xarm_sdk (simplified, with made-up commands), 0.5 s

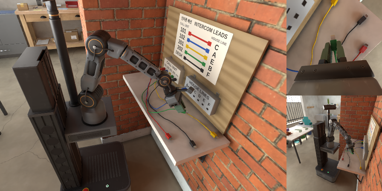R 506 -219 110, 49 -33 -81, -56 -83 1, 17. Base. Camera 116 -806 679, 24 77 -59, 96 -26 5
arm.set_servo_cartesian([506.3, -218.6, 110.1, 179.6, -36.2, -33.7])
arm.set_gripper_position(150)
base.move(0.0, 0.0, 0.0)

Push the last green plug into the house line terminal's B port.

arm.set_servo_cartesian([544.2, -120.4, 117.2, 179.8, -36.1, -0.3])
arm.set_gripper_position(0)
